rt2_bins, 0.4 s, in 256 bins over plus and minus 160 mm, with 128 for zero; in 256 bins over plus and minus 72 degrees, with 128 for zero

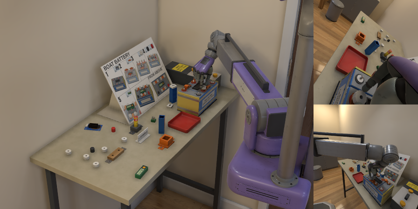R 484 -477 136, 1 -1 -100, 32 95 -1, 7, tips 15 30 122, 15 66 123, 6 37 87, -9 31 78, -18 32 71. Base. Camera -220 1504 1245, 37 -78 -50, -90 -44 0

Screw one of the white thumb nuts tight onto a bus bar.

0 128 129 128 128 128 130 255 128 132 127 129 123 128 128 126 125 128 127 125 129 127 125 128 128 128
